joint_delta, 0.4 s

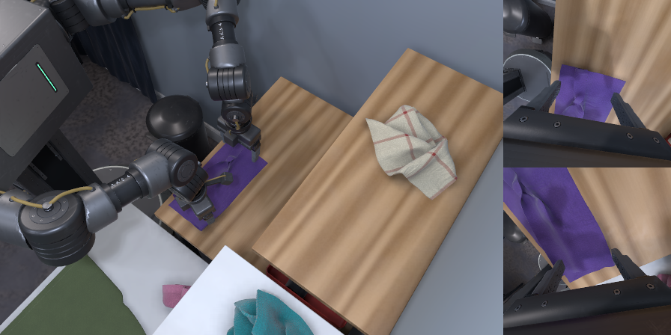R joints 98 -3 -108 77 -67 16 -67, 530 34 847, -5 12 -99, 85 -51 -11, 87. L joints 102 28 -115 96 -70 10 56, 543 234 845, -2 0 -100, 98 -19 -2, 94. Torso joints 659. Base. Camera 858 -269 1842, -23 41 -88, 90 44 -3

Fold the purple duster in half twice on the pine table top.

R465547549509512476631488 L501498502504499500505488 B500500500
